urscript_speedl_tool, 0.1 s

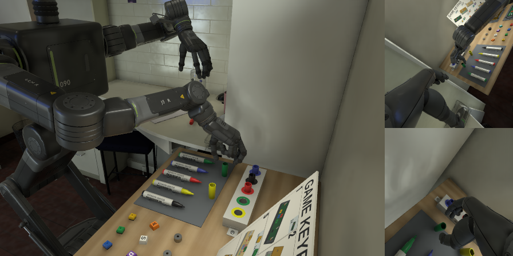R 106 447 690, 2 100 -1, 97 -2 -25, 44, tips 15 18 124, 24 77 125, 7 76 125, -10 40 66, -21 40 59. L -4 247 935, 0 100 -1, -60 1 80, 96, tips 15 12 123, 21 -106 124, 4 -106 125, -13 -107 122, -28 -104 102. Base. Camera 513, 0 45 89, 100 -1 0

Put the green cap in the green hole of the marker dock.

speedl(in_tool([-0.006, 0.001, 0.068, 0.00, 0.00, 0.00]), a=5) # right
rq_move(163) # right
set_thumb([0.000, 0.000, 0.000]) # right
set_index([0.000, 0.000, 0.000]) # right
set_middle([0.000, 0.000, 0.000]) # right
set_ring([0.000, 0.000, 0.000]) # right
set_little([0.000, 0.000, 0.000]) # right
speedl(in_tool([0.000, 0.000, 0.000, 0.00, 0.00, 0.00]), a=5) # left
rq_move(0) # left
set_thumb([0.000, 0.000, 0.000]) # left
set_index([0.000, 0.000, 0.000]) # left
set_middle([0.000, 0.000, 0.000]) # left
set_ring([0.000, 0.000, 0.000]) # left
set_little([0.000, 0.000, 0.000]) # left
set_base([0.000, 0.000, 0.00])
